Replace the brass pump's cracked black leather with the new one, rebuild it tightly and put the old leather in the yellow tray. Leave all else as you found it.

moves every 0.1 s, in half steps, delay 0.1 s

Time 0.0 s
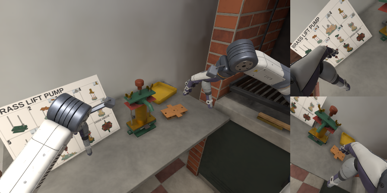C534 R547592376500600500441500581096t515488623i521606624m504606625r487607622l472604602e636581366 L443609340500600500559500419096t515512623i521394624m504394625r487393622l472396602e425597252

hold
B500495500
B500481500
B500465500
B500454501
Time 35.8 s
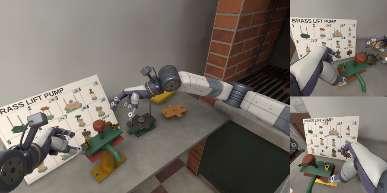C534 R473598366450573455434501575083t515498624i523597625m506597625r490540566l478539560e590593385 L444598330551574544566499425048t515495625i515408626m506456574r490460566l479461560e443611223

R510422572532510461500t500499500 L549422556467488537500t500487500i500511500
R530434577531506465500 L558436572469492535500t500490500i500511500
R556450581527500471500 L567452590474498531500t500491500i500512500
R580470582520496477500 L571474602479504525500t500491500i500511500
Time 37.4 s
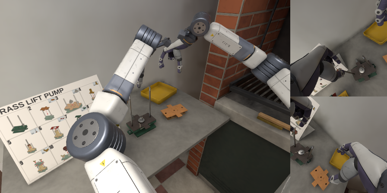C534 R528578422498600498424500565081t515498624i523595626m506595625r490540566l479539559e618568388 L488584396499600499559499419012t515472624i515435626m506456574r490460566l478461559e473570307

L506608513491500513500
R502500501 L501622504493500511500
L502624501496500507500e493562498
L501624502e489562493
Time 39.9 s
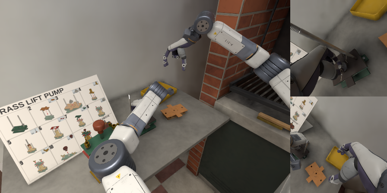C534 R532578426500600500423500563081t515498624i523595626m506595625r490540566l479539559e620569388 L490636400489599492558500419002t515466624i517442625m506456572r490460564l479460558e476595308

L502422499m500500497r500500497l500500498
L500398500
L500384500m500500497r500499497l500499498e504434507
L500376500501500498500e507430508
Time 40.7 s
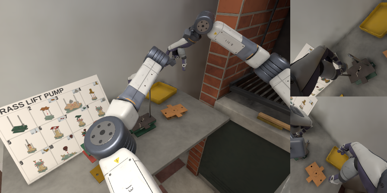C534 R532578426500600500423500563081t515498624i523595626m506595625r490540566l479539559e620569388 L491599400492599494558500419002t515466624i517442625m506456564r490459557l478459552e477576310

L483408486507506489500
L463440469504514493500m500500499r500498499
R498500499 L442466453503522495500
R480502489500504500500 L420486437501530498500
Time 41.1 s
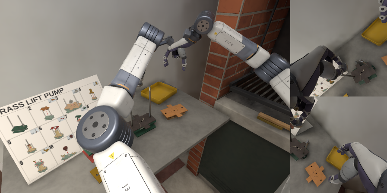C534 R532578426500600500423500563081t515498624i523595626m506595625r490540566l479539559e620569388 L488581398498600499555500416002t515466624i517442625m506455563r490458556l478458551e474568307

R459504477501506502500 L406492426501534498500
R435504459499510502500 L402494419499538498500
R417506448499512502500 L402494419499538498500e424524417
R404508440497516503500 L408496424499538498500e436522421
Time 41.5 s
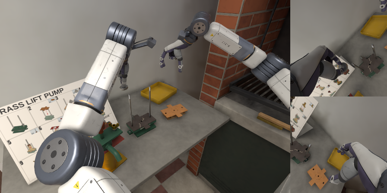C534 R526579422499600500425500566081t515498624i523595626m506595625r490540566l479539559e616568388 L472579385499600500536500407002t515466624i517442625m506455563r490457555l478458551e458573294

R397510437497516503500 L416496432499534498500t503485495i501514495e449518428
R395506436497516503500 L434496447499526498500
R395510436497516503500 L453498462500518500500
R397510437497516503500 L477498480500510500500
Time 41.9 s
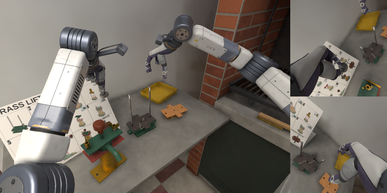C534 R507580410497600498432500573081t515498624i523595626m506595625r490540566l479539559e601566387 L456578371500600500514500401002t516465624i516442625m506455563r490457555l478458551e448577281

R405512441497516505500 L491500492
R420526451499512502500 Lt500487496
R441544464499510502500
R466576479
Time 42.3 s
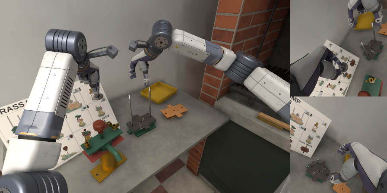C534 R488583399495600496440500580081t515498624i523595626m506595625r490540566l479539559e584564382 L453578369500600500510500400002t517465624i516442626m506455563r490457555l478458551e447577278

R485600492e499558509
R498618499
R501622502
R500622500
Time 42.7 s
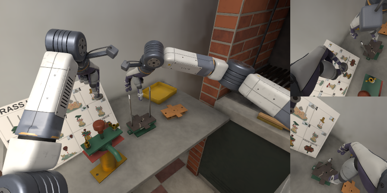C534 R484600396495600496442500581081t515498624i523595626m506595625r490540566l479539559e582573383 L453578369500600500510500400002t517465624i516442626m506455563r490457555l478458551e447577278

R502622499
R500622500 Lt499487496
R500614500
R500596500
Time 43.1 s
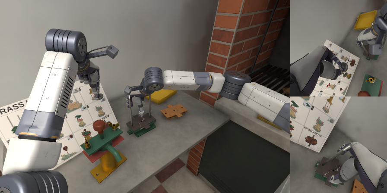C534 R484623396495600496441500581081t515498624i523595626m506595625r490540566l479539559e584584384 L453578369500600500510500400002t517465624i516442626m506455563r490457555l478458551e447577278

R502574499
R502556499
R501542502
R500524500
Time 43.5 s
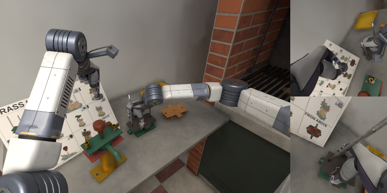C534 R484639396495600496441500581081t515498624i523595626m506595625r490540566l479539559e585592384 L453578369500600500510500400002t516465624i516442626m506455563r490457555l478458551e447577278

R500510500
hold
hold
hold
Rt500505500i500496500m500495500
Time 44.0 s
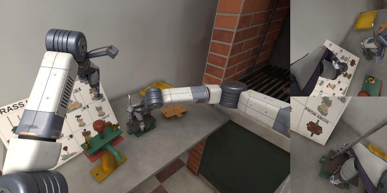C534 R484642396495600496442500581081t515498624i523595626m506595625r490540566l479539559e585593384 L453578369500600500510500400002t516465624i516442626m506455563r490457555l478458551e447577278

R499500498
Rt500505500i500496500m500495500 Lt499487495i503515494
Rt500505500i500496500m500495500
Rt500505500i500496500m500495500
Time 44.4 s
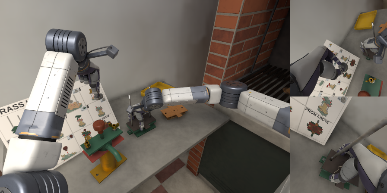C534 R484642396495600496442500581071t515504624i523590625m506590625r490540566l479539559e585593384 L453578369500600500510500400002t516465624i516442625m506455563r490457555l478458551e447577278

Rt500501500i500496500m501500500
Rt500512500i500495500m500494500r500500499l500500499
Rt501526498i500489500m500488499r500500497l500500498
Rt502536494i499483499m499482497l500500497
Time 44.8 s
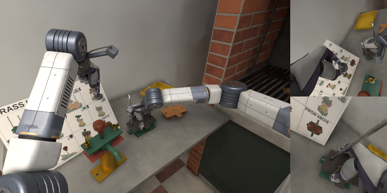C534 R484642396495600496442500581068t515505624i523589625m506589625r490540566l479539559e585593384 L453578369500600500510500400002t515466624i517443625m506455563r490457555l478458551e447577278

Rr500500497
R500498500t502536494i499480499m500480497r500500497l501501497
R500494500r500500497
R500480500r500500497l501501498 Lt502485495i501514495
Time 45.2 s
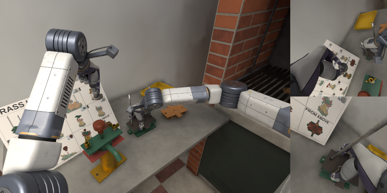C534 R484642396495600496442500581066t515508625i524588625m506589625r491540562l479539556e585593384 L453578369500600500510500400002t514466624i517443625m506455563r490457555l478458551e447577278

R500464500t503536493r500500497l500500498
R500438500
R500416500i498482499m499481496r499501498l500500498 Lt504486496
R500396500e494456502
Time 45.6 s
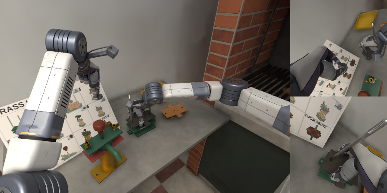C534 R484634396494600496442500581065t515507625i524588625m507588625r491540558l479540553e585590384 L453578369500600500510500400002t513466624i516442625m506455562r490457555l478458551e447577278

R502384499
R502378499r500501499l500501499
R500378500
R500378500
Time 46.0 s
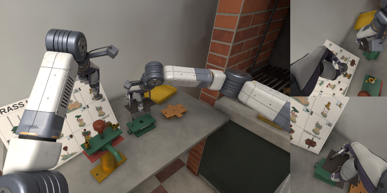C534 R484615396494600496442500581066t515507625i523588625m506588625r490541557l479540552e584581384 L453578369500600500510500400002t514466624i516442625m506455562r490457555l478458551e447577278

R499382498r500502499l500501499
R504396501
R511418507
R529450520
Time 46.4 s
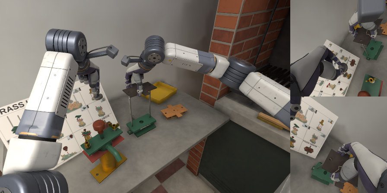C534 R484593396494600496441500581066t515507625i523588625m506588625r490543556l478542551e581569382 L453578369500600500510500400002t514466624i516442625m506455562r490457555l478458551e447577278

R549474535
R571494554
R583504566502502501500
R585520579502504501500
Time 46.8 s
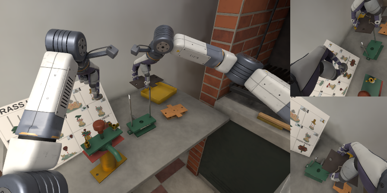C534 R492586401494600496441500581066t516507625i523588625m506588625r490543556l478542550e588566384 L453578369500600500510500400002t514466624i516442625m506455562r490457555l478458551e447577278

R573532586502504501500
R552548595505506503500 Lt504485495i502513495
R532560599507508504500
R520568599510510505500
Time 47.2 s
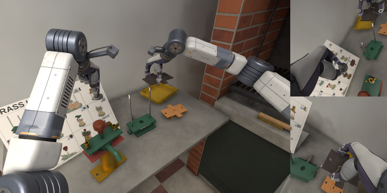C534 R506593420493600499444497583066t516507625i523588625m506588625r490543556l478542550e601571388 L453578369500600500510500400002t515466624i516442625m506455562r490457555l478458551e447577278

R513568598510512505500
R511570597510512505500
R509572598512512505500
R509570598512510507500
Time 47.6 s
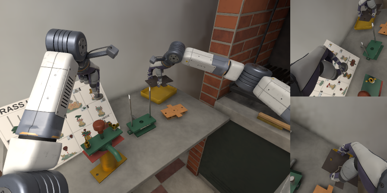C534 R509606439490599505451490586066t516507625i523588625m506588625r490543556l478542550e603578388 L453578369500600500510500400002t517465624i516442625m506455562r490457555l478458551e447577278

R509570598512510507500 Lt500486495i502514495
R511570597510510505500
R509570598510512505500
R507566592510512505500
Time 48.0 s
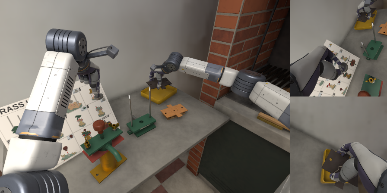C534 R511619458487598512457483589066t516507625i523588625m506588625r490543556l478542550e600584388 L453578369500600500510500400002t517465624i516442625m506455562r490457555l478458551e447577278

R507562584510510505500
R505546565510508505500
R504534547
R499516525
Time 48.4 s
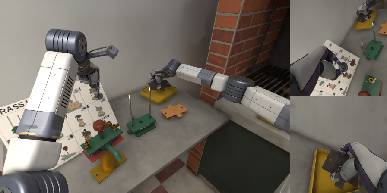C534 R512630473485597519463477590066t516507625i523588625m506588625r490543556l478542550e591589386 L453578369500600500510500400002t517465624i516442625m506455562r490457555l478458551e447577278

Lt499487496
hold
R499498498502502499500
hold
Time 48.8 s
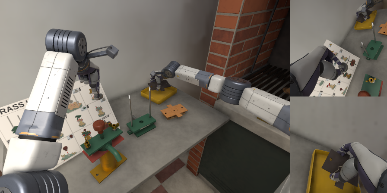C534 R512631475484597520463476590066t516507625i523588625m506588625r490543556l478542550e587590385 L453578369500600500510500400002t516465624i516442625m506455562r490457555l478458551e447577278

hold
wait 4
R498498501
hold
hold
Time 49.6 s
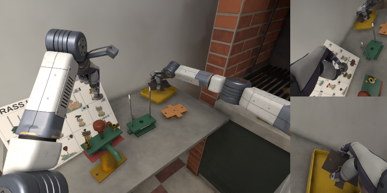C534 R512631475485597520464475590066t516507625i523588625m506588625r490543556l478542550e587590385 L453578369500600500510500400002t516465624i516442625m506455562r490457555l478458551e447577278

hold
R500516500
R500534500
R502552499
